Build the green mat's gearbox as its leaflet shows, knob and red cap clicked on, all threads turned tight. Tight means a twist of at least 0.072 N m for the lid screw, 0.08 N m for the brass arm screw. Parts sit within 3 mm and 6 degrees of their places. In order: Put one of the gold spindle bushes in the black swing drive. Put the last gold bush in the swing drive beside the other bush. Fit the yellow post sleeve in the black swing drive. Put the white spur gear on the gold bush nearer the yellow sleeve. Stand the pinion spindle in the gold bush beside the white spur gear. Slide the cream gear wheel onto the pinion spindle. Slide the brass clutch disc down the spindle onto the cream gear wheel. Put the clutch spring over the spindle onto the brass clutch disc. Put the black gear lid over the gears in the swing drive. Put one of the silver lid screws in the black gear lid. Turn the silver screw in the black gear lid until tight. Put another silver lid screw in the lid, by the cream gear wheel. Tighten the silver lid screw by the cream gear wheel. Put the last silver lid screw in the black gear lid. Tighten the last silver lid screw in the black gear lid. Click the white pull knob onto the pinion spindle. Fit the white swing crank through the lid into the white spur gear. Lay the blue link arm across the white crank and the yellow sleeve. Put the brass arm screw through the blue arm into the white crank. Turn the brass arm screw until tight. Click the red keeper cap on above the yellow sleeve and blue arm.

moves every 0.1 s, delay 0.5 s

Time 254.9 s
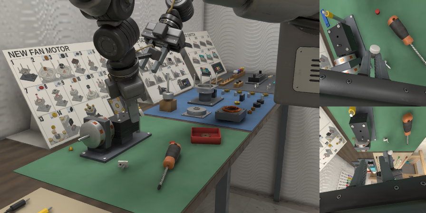C515 R493533470457577454586521454028e561468549 L485556442511589544547534419010e459474355

hold
L500500500500499500500
hold
hold
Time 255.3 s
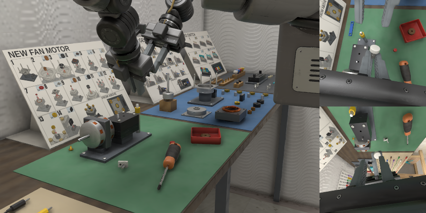C515 R492533470457577454586521454028e561468549 L487545462515578561583524449010e458478361

hold
R498505496 L500500500
R495510492
R493514490
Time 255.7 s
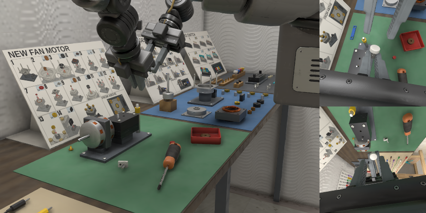C515 R492533470457577454586521454028e561468549 L487543464515576563586521454010e458479362

R492514490
R494511493
R496507495
hold
R500501499
